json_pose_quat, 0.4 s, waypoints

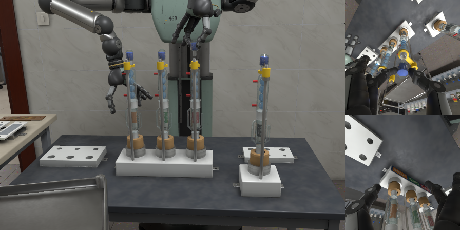R 408 -221 204, 15 20 -97, -68 74 5, 99, tips 0 -59 145, 23 102 129, 0 58 147, -23 102 129. L 525 49 456, 19 -19 -96, 72 70 0, 21, tips 0 21 144, 23 -78 145, 0 -18 146, -23 -78 145. Base. Camera 1784 99 611, -95 -10 -31, -9 100 -3
{"right": {"position": [0.408, -0.221, 0.204], "rotation": [0.110, -0.357, 0.925, 0.067], "gripper": 0.099, "thumb": [0.000, -0.059, 0.145], "index": [0.023, 0.102, 0.129], "middle": [0.000, 0.058, 0.147], "ring": [-0.023, 0.102, 0.129]}, "left": {"position": [0.525, 0.049, 0.456], "rotation": [0.124, 0.387, 0.912, -0.051], "gripper": 0.021, "thumb": [0.000, 0.021, 0.144], "index": [0.023, -0.078, 0.145], "middle": [0.000, -0.018, 0.146], "ring": [-0.023, -0.078, 0.145]}, "base": [0.000, 0.000, 0.000]}

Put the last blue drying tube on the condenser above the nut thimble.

{"right": {"position": [0.408, -0.218, 0.204], "rotation": [0.109, -0.355, 0.926, 0.069], "gripper": 0.100}, "left": {"position": [0.525, 0.051, 0.455], "rotation": [0.125, 0.383, 0.914, -0.051], "gripper": 0.005, "thumb": [0.000, 0.012, 0.141], "middle": [0.000, -0.004, 0.141], "ring": [-0.023, -0.079, 0.145]}}
